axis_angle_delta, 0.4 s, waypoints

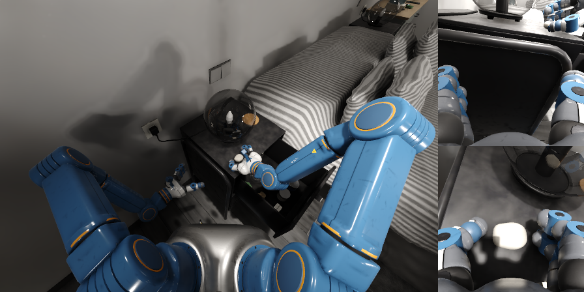R 455 -78 256, 73 48 -49, 63 -74 21, 56, tips 0 -39 116, 15 39 117, -15 39 117. L 383 142 192, 71 -70 -7, -68 -71 19, 115, tips 0 72 116, 15 -71 117, -15 -71 117. Camera 54 2 874, 60 2 -80, 3 -100 0

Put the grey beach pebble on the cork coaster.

right position: 0.0 -0.1 -0.1; rotation: -0.99 -0.02 -0.11 0.8; gripper: 3.4; thumb: 0.0 1.0 0.0; index: 0.0 -1.0 0.0; middle: 0.0 -1.0 0.0
left position: 0.0 0.0 0.0
